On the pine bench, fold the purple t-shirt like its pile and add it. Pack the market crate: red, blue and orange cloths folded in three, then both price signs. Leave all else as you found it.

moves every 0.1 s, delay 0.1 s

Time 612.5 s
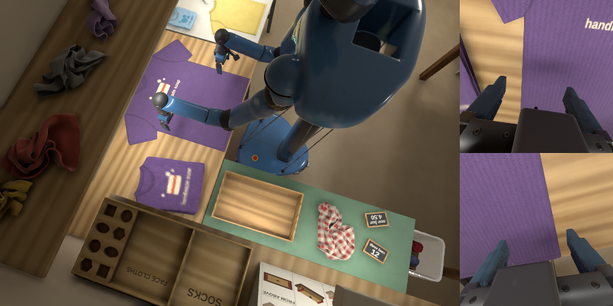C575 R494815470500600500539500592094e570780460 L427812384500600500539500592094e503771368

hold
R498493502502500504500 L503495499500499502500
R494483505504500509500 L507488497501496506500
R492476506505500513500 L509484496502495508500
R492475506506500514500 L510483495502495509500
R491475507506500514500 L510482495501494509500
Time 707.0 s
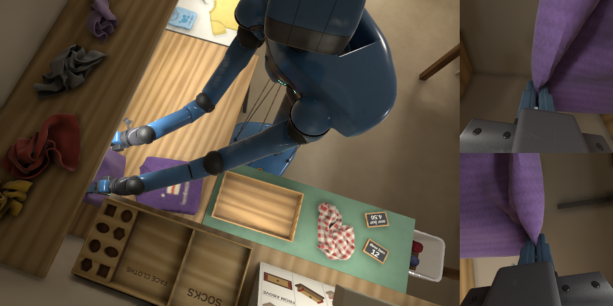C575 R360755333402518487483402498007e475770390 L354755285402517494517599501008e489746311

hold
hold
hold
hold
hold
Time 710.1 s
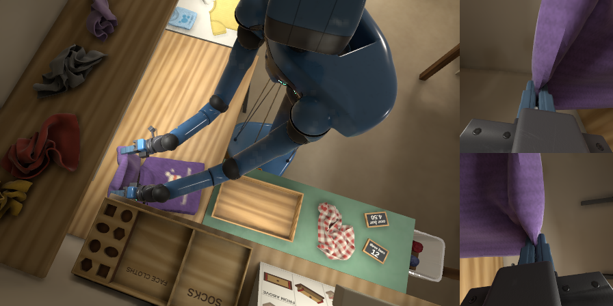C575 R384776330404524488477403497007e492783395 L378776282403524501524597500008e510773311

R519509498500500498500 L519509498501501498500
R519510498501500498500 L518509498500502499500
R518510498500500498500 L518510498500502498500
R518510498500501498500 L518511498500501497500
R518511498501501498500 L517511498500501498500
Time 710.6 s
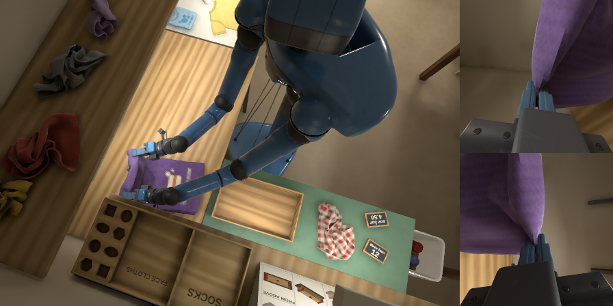C575 R394782329405528488472404497007e498786397 L389781281404528504528596499008e518779311

R518511498501500497500 L518511498500502498500
R517511498500500497500 L518510498500502497500
R517511498500500497500 L518511499500502497500
R518512498 L517512499500501497500
R518512498501500498500 L517511498500501498500
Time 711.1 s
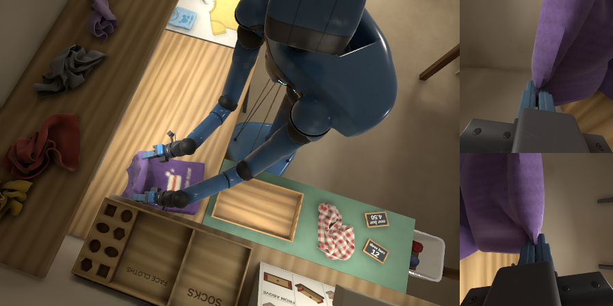C575 R404788328406533489468405496007e503789399 L398788280406533507533594498008e524784312

R517511498501501497500 L518512498500502498500
R517511498500501497500 L518511498500502497500
R518512498500500497500 L517512498500501497500
R517512498501500497500 L517512498500501497500
R517512498501500497500 L517512499500502497500
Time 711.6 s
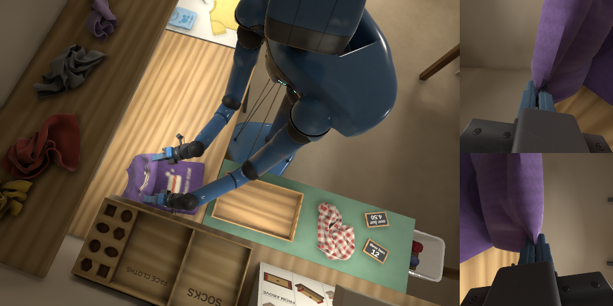C575 R413795327408537490463407496007e507790401 L408794279408538509537593497008e531788313

R517513498500500497500 L517511498500502497500
R517513498500501497500 L517513497500501497500
R517512498500501497500 L517513498499501497500
R517512498501501496500 L517513499499501496500
R517513498501501496500 L517512498500501496500
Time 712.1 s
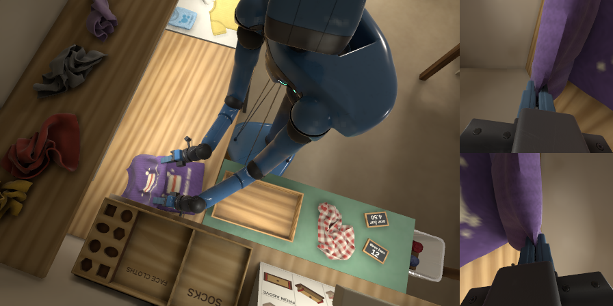C575 R423802326410542491458409496007e510791402 L417801278410543511542590495008e537790314

R516514498500501497500 L517513498500501496500
R516514498500501497500 L516513498500501496500
R516513499501501496500 L516514498500501496500
R517513498500501496500 L516514498499502497500
R517514498500501496500 L516513499499502497500
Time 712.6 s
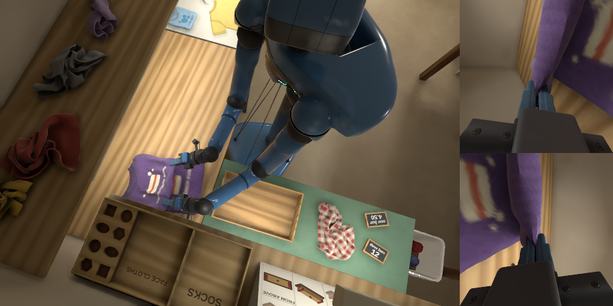C575 R431809325413548493452412496007e513792402 L426809277414549513548587494008e542792315

R517514498500501496500 L517513498500501496500
R516513498500501496500 L517513498500501496500
R516513498501501496500 L517513499499501496500
R517513498501501497500 L517514499499501496500
R517512498500501497500 L517513498500501496500
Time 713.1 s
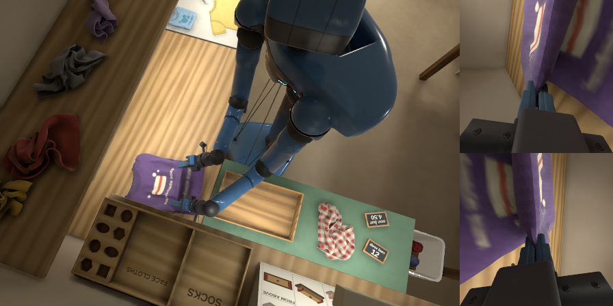C575 R441817324416554495446416497007e515792402 L436816276417554514554584491008e547794317

R517512498500501496500 L517512498500501497500
R517513498500501496500 L517513498499501497500
R517513498500501497500 L517513498499500496500
R517513498500501497500 L517512498499500496500
R517513498500501496500 L518512498499501497500
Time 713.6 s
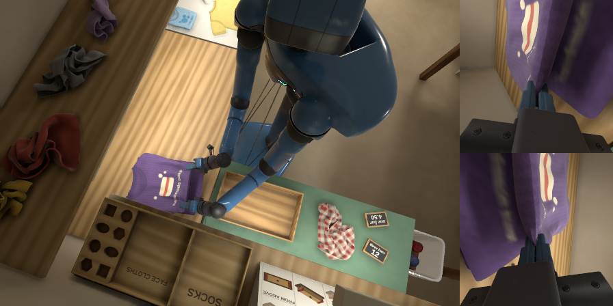C575 R450824322419558497442419498007e518792402 L445823275421559514558581490008e552795319

R517512499500501496500 L516512498500501497500
R510506499 L510508500
hold
R500500500
hold
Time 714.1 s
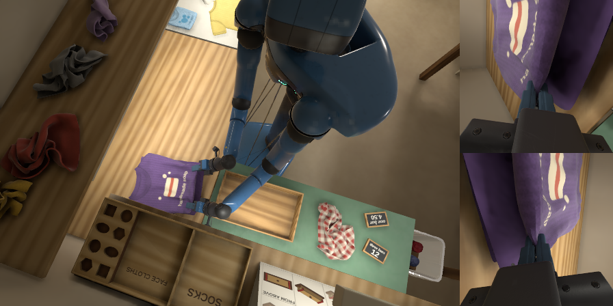C575 R455828322421561498439421498007e518792401 L450828274423562515561579489008e554796320

L500499500
hold
hold
R501500500 L501500500
R504502501500501500500 L503502500
R507503501 L506503500
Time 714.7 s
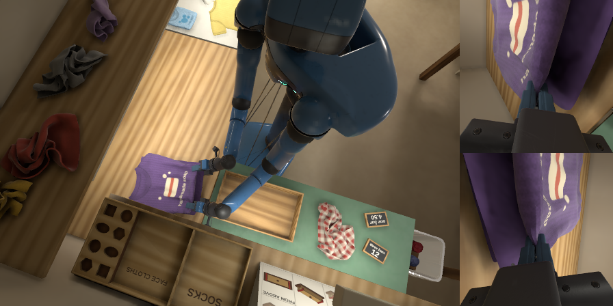C575 R456829322421561498439421499007e519792401 L451828274423562515561579489008e554796320

R508503501500501500500 L507504500499500499500
R508503501500501500500 L507504500
R508503501500501499500 L507504500500499500500
R507503501500501499500 L508504501500499500500
R504502501500501500500 L507504501
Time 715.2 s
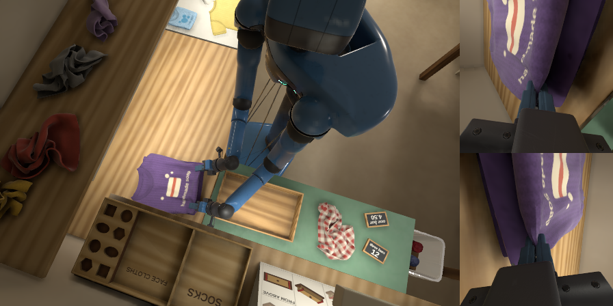C575 R460830322421562500438421500007e520792401 L454830274423562514561579489008e557797323

L506504500
R501500500 L506504500
hold
hold
hold
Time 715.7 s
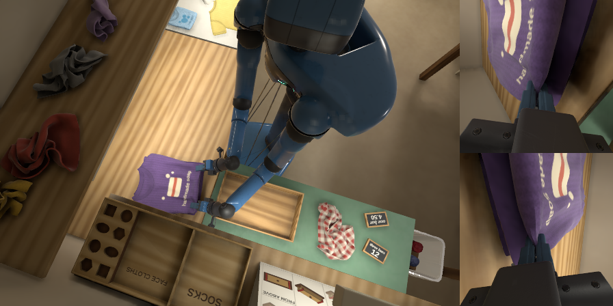C575 R460831323421561500439421500007e520792401 L455831275424563513562578488008e557797323

hold
R501499499
R502499499
hold
hold
hold
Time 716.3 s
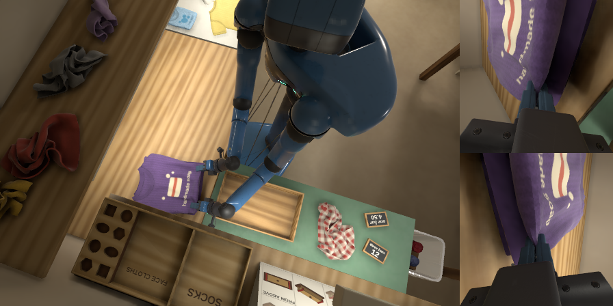C575 R460831322421561500439421500007e520792401 L455831275423563513562578488008e557797323

L501500500500500500500
hold
L501499499
hold
L500500500
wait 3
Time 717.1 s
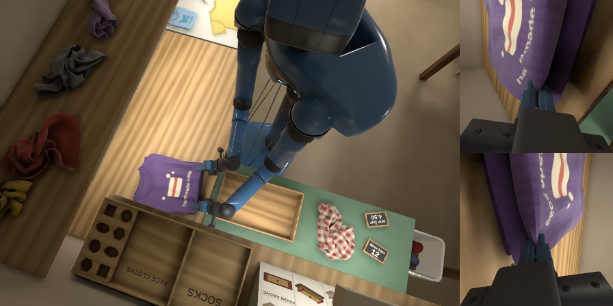C575 R461831322421561500439421500007e520792401 L455831274423563513562578488008e557797323

hold
R500500500500500500520 L500499500500500500518
hold
hold
L501500500
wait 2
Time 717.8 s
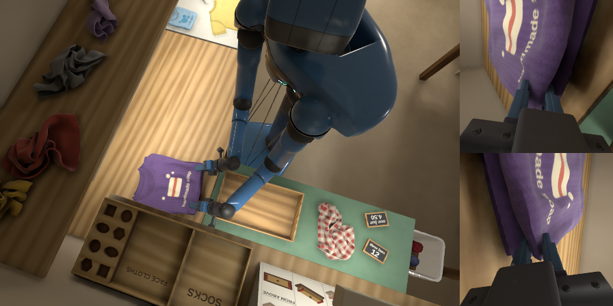C575 R461831322421561500439421500027e520792401 L455830274423563513562578488026e557797323

hold
hold
hold
hold
R500500501
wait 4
R502499500500500496500 L504501500500499497500
R506499499500500491500 L508503499500498493500
R508498499500499490500 L510501499500499492500
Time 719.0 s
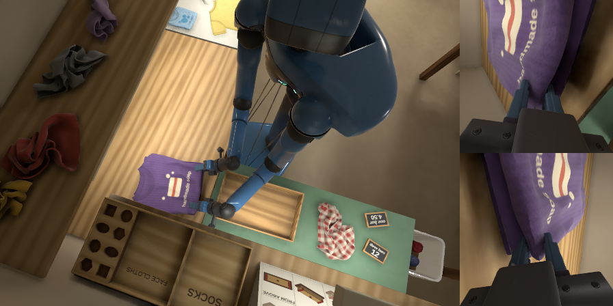C575 R461831323424565501435424500027e520792401 L456831274425565513564576488026e557797323

R509498499500499490500 L510499499499499491500
R510497499500499490500 L510497499499499491500
R511495499500499490503 L510495499499500491503
R514494499500499490500 L513494499499500491500
R515492498500498490504 L515493499498500491505
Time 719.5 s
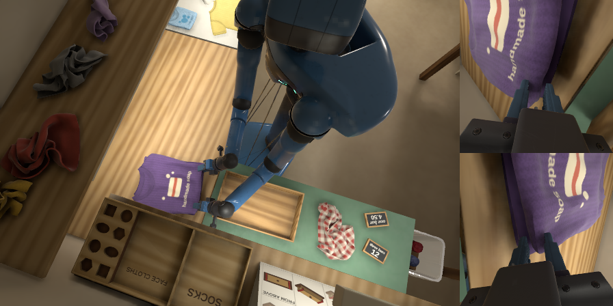C575 R467829322437578499422437499027e519792400 L462830274437577510576564488026e556797322

R513490498500498491500 L514491499499500491500
R510489499500498492507 L510489499499500492506
R505487499500497496500 L505486499
R500485500500497501506 L500485500500499500507
R498483500500497503500 L498483500501498502500
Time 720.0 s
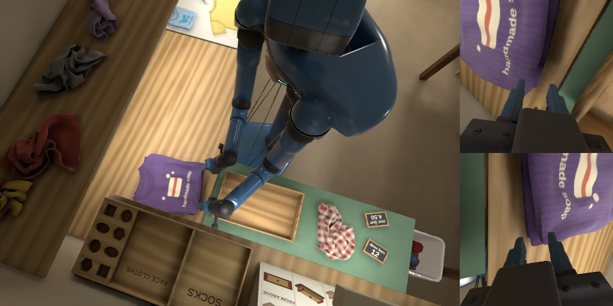C575 R472823321448585496415447495044e518792399 L468824273447584508583554488044e555796321

R497481500500496503507 L497480501501498503506
R495478501500496503500 L495478500500498503500
R493477502500496503506 L493476500500499503506
R490475502500496503500 L491475501501499503500
R488475502500497502500 L489476502501498502500
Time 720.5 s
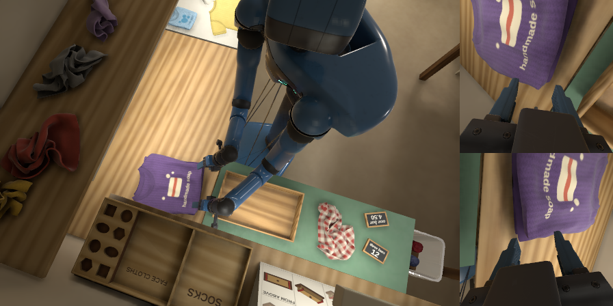C575 R469811322443582492419443489057e518791399 L465812273442581507581558491056e552795319

R492485501500498501500 L492484501500499501500
R498495500
R500499500500500501500
hold
hold
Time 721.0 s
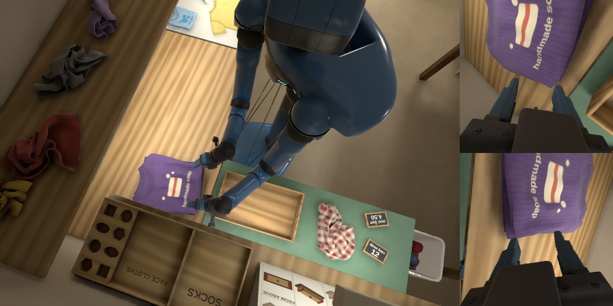C575 R466806322442581490420441487057e517791398 L462807273441581507580559492056e550795317

hold
hold
L501500500
hold
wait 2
B500500496
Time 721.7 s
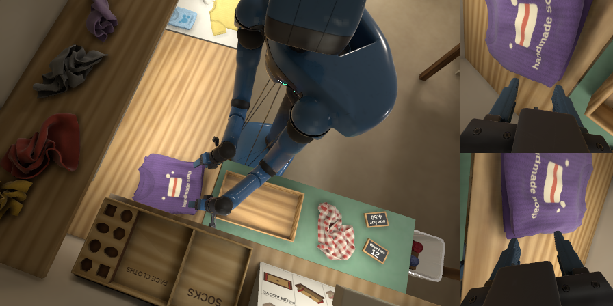C575 R467806322442581490420441487057e517791398 L463807273441580507580559492056e550795317

B500500485
B500501469
B500501455
B500501444
B499502436
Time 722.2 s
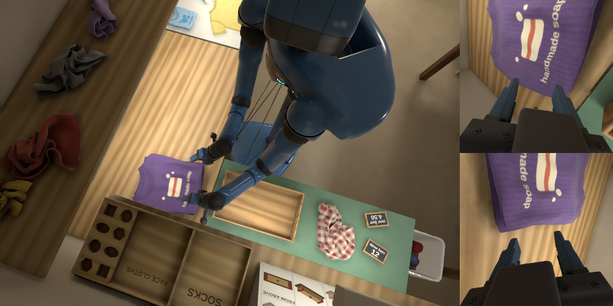C575 R460806333441581497419441496057e519791404 L451807285442580513579559483056e541795320

B499502431
B500501433
B500501440
B500502449
B500501462
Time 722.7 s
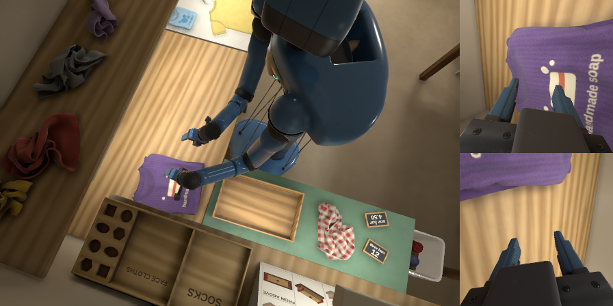C575 R449806359442581511420441515057e524791414 L429807315447581527572559465056e525795327

B500500477
hold
hold
hold
L500500500
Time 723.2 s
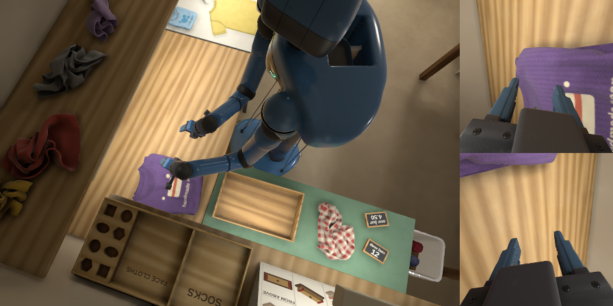C575 R448806366443581514422441520057e525791416 L425807323449581530570559461056e523795328

hold
hold
L495501495503494499500
L490501489506488497500
L489502487508486496500
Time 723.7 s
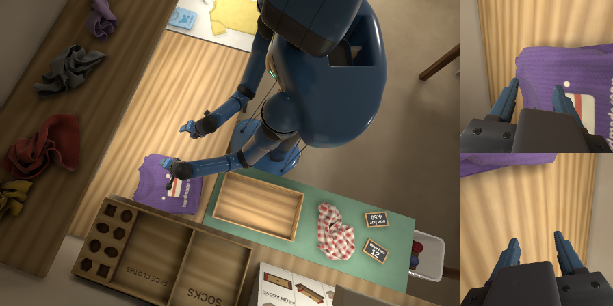C575 R448806366443581514422441520057e525791416 L423807321448580529573559467056e521794327

L489502487508485497500
L489502487507485497500
L489501487507486497500
L490501487507486497500
L490502487507486496500
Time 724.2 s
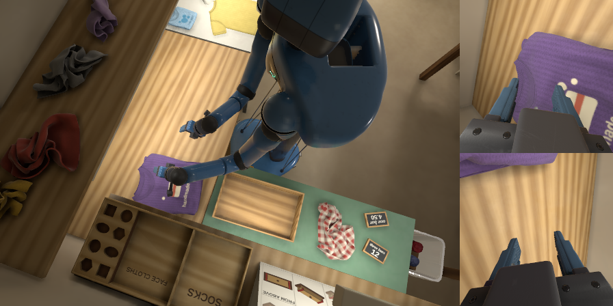C575 R448806366443581514422441520057e525791416 L417808314446580526582557497056e517793325

L490502487507486497500
L491502487507485497500
L491501486508485497500
L490500486508486498500
L491501487508486498500
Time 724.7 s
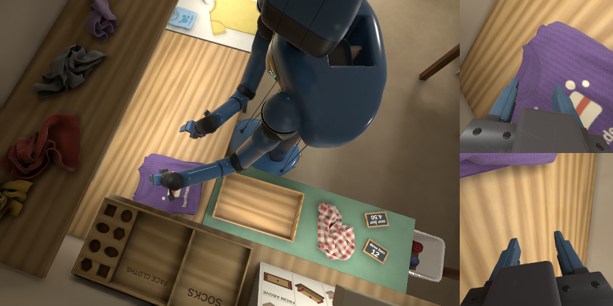C575 R448806366443581514422441520057e525791416 L411809307444579523582550528056e513791322

L491501486507486497500
L491501486507486497500
L492502486508486498500
L492501486508486498500
L492501485507485498500
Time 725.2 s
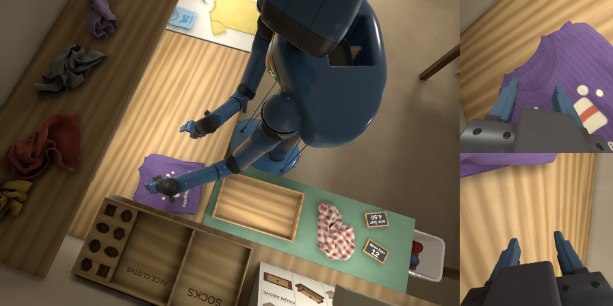C575 R448806366443581514422441520057e525791416 L407811299442579519573540556056e509789319

L493501485507485498500
L493500485508486498500
L493500485508486498500
L494501485508486498500
L494500485508486499500
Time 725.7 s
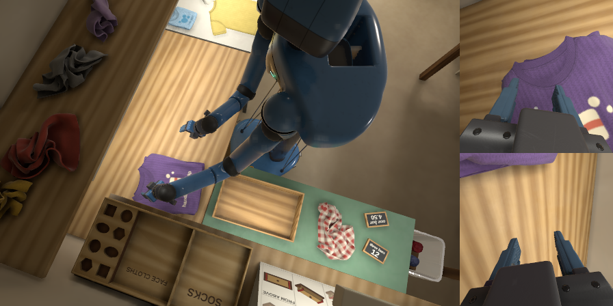C575 R448806366443581514422441520057e525791416 L402811291441579515555527579056e506786316

L494501485508486499500
L494501485508486499500
L494500485508486499500
L494500485508486498500
L494500485508486498500
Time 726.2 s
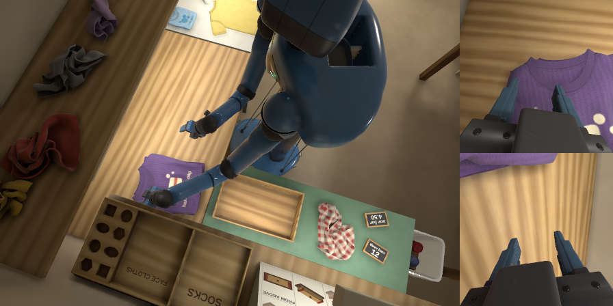C575 R448806366443581514422441520057e525791416 L399812282439579511532512594056e503784312

L494500484508485499500
L495500486507486499500
L497499492504492499500
hold
hold
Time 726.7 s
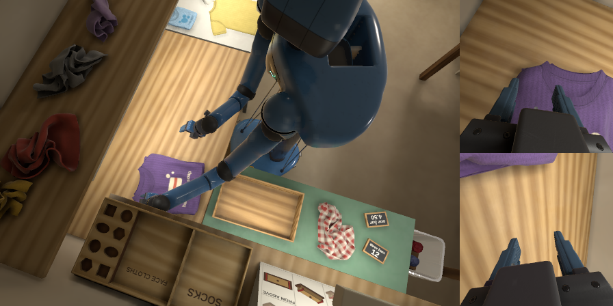C575 R448806366443581514422441520057e525791416 L396812276439579507511500599056e500782310

hold
L500500500
L500501500
L502507499
L504514499
L505517500
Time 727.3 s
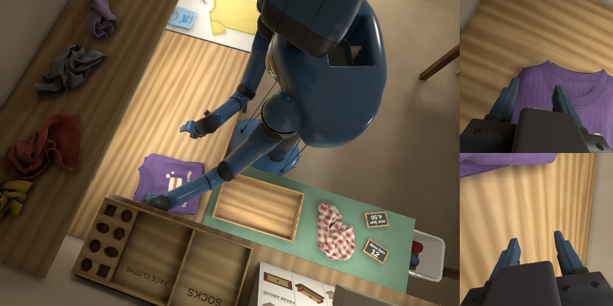C575 R448806366443581514422441520057e525791416 L397815275439579507512500599056e501782310

L504516499
L504516499
L505517499
L505517499
L504515499500500501500
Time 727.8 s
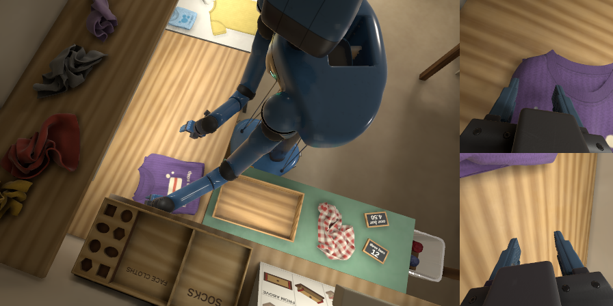C575 R448806366443581514422441520057e525791416 L400825275439579507512500599056e504784311

L502509500
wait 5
L500499501
hold
hold
hold
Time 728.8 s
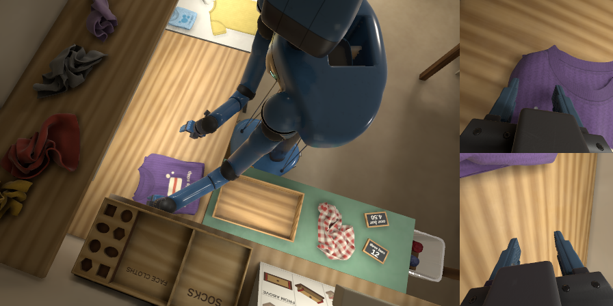C575 R448806366443581514422441520057e525791416 L400827275438578507512500599056e505785312

hold
L500500500
L500501500
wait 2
L500500500
L500501500
hold
L500501500
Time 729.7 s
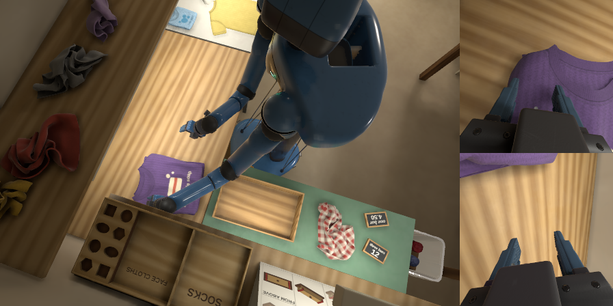C575 R448806366443581514422441520057e525791416 L400827275438578507512500599056e505785312

hold
hold
L500500500
hold
hold
L501500500
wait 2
L500501500
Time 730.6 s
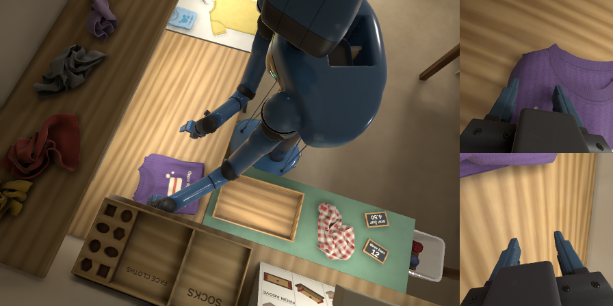C575 R448806366443581514422441520057e525791416 L400828275438578507512500599056e505785312

L500502501
L500502501
L500502500
L500502500
L500501500
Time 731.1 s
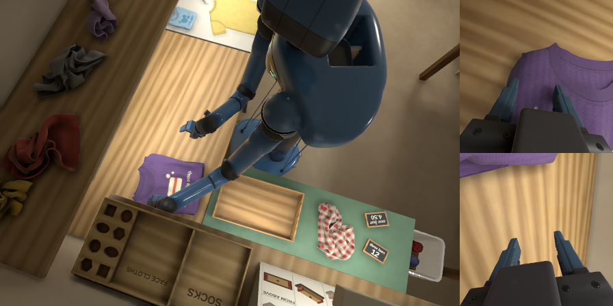C575 R448806366443581514422441520057e525791416 L400829275438578507512500599056e505785312

L500501500
L500502500
L500502500
L501501500500500500497
L501501500
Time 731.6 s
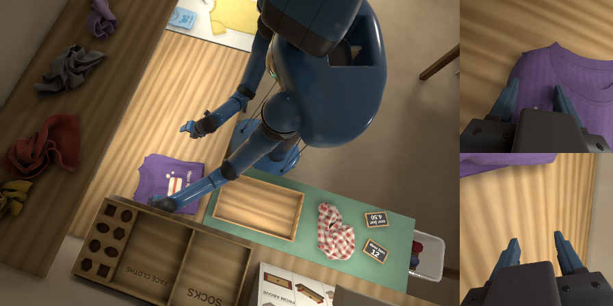C575 R448806366443581514422441520057e525791416 L400830275438578507512500599056e505785312

L500502500
L500503500500500500496
L500502500
L500501500500500500503
L500502500
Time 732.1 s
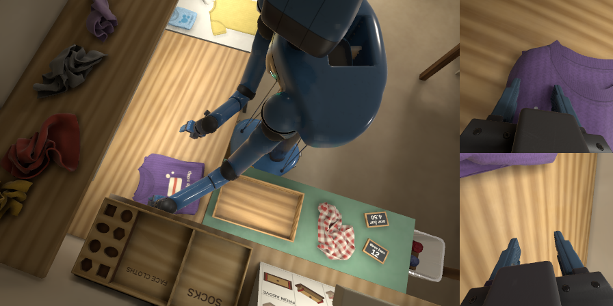C575 R448806366443581514422441520057e525791416 L400831275438578507512500599052e505785312

L500502500
L500502500
hold
hold
hold
hold
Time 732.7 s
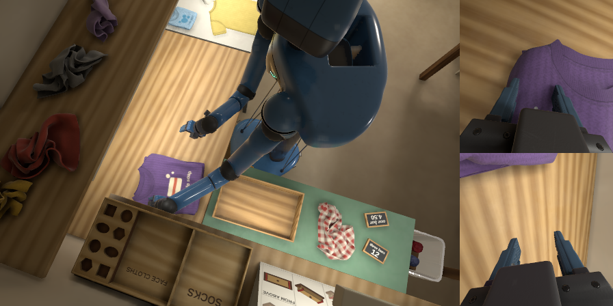C575 R448806366443581514422441520057e525791416 L400832275438578507512500599055e505785312

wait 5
L500501500
L500502500
L500503500
hold
L500503500
L500504500
L500504501500500499494
hold
L500505500
hold
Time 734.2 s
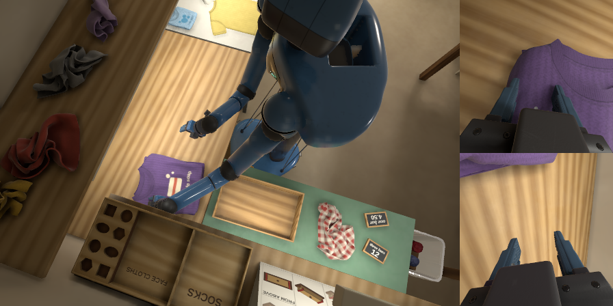C575 R448806366443581514422441520057e525791416 L400832275438578508512499599055e504784311

hold
hold
L500504500499500500494
hold
L500504501499500499493
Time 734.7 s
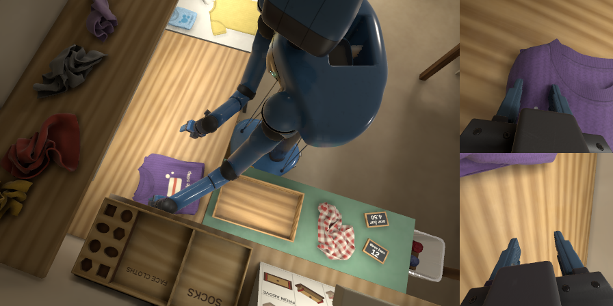C575 R448806366443581514422441520057e525791416 L400832276438578508512499599044e505785312

L500504502
L501504502499500500493
L501504503
L501505503500500499494
L501505503
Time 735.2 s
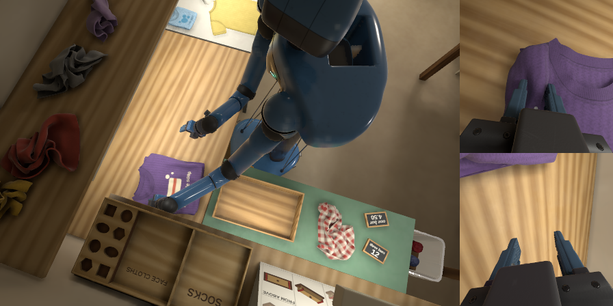C575 R448806366443581514422441520057e525791416 L400832277438578507512500599026e505785312

L501504503500500499493
L501504503
L500505503500500499493
L500505504
L501504504500500499495
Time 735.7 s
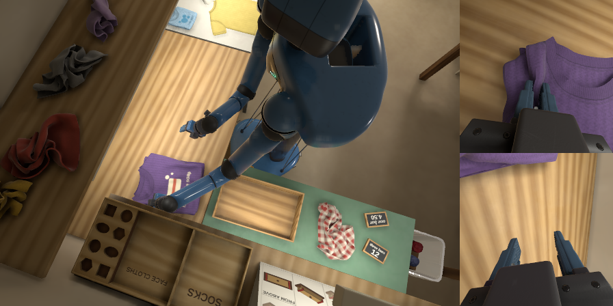C575 R448806366443581514422441520057e525791416 L400832278438578507511500599014e506786313

L501504504
L500504504501500499495
L500504505501500499495
L501504505
L501504505
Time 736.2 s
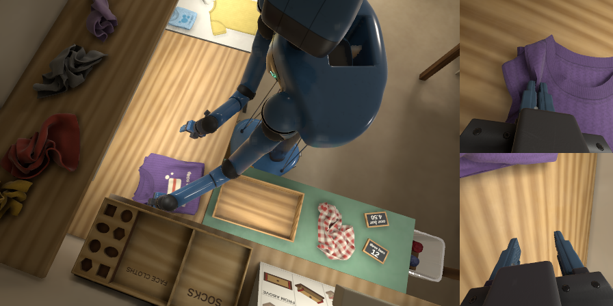C575 R448806366443581514422441520057e525791416 L400832279438578506511501599007e506786314

L500504505
hold
hold
hold
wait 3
L501498503505501499500
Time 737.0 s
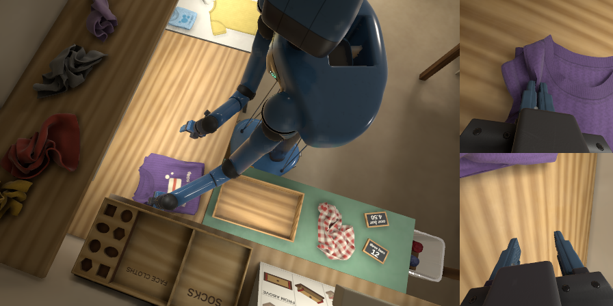C575 R448806366443581514422441520057e525791416 L400832280438579506511501599007e506786314

L501492504510501498500
L500489504512500498500
L499487503511500499500
L500487502511501499500
L500487502511501499500
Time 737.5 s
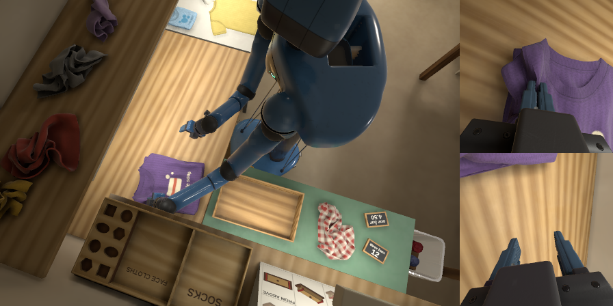C575 R448806366443581514422441520057e525791416 L401827281441577522512481597007e503783310

L500489503511500499500
L500490503511500499500
L500491504511500498500
L501491504511500498500
L501491504511500499500
